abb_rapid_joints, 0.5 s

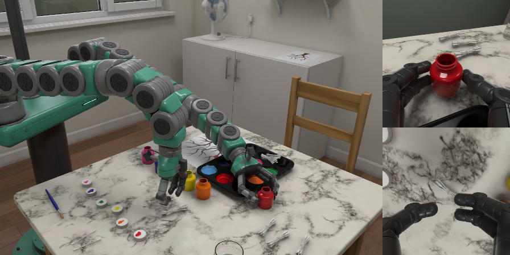R joints 33 28 -19 0 4 32 -87, 815 -277 796, 0 0 -100, -5 100 0, 21, tips 0 -20 129, 12 18 130, -12 18 130. L joints -6 35 -3 0 75 9 3, 1034 -114 771, 73 -61 -32, -65 -76 -5, 40, tips 0 29 146, 12 -29 146, -12 -28 146. Camera 1228 -961 1389, -41 80 -43, 89 46 0
T_ROB_R: MoveAbsJ [33.1,27.7,-19.0,-0.4,4.2,32.5,-87.4], vmax, fine, tool0;
T_ROB_R: g_MoveTo 20.6;
T_ROB_R: Set_thumb [0.0,-19.7,129.1];
T_ROB_R: Set_index [11.5,18.0,130.3];
T_ROB_R: Set_middle [-11.5,18.0,130.3];
T_ROB_L: MoveAbsJ [-5.5,34.9,-3.2,0.0,74.9,8.9,2.6], vmax, fine, tool0;
T_ROB_L: g_MoveTo 39.9;
T_ROB_L: Set_thumb [0.0,28.9,145.8];
T_ROB_L: Set_index [11.5,-28.6,146.2];
T_ROB_L: Set_middle [-11.5,-27.7,146.4];

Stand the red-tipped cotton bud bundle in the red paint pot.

T_ROB_R: MoveAbsJ [34.3,28.9,-20.2,-1.2,2.3,32.6,-130.4], vmax, fine, tool0;
T_ROB_R: g_MoveTo 21.0;
T_ROB_R: Set_thumb [0.0,-20.4,128.8];
T_ROB_R: Set_index [11.5,18.7,130.7];
T_ROB_R: Set_middle [-11.5,18.8,130.5];
T_ROB_L: g_MoveTo 25.4;
T_ROB_L: Set_thumb [0.0,21.4,144.2];
T_ROB_L: Set_index [11.5,-22.0,144.7];
T_ROB_L: Set_middle [-11.5,-22.9,145.2];
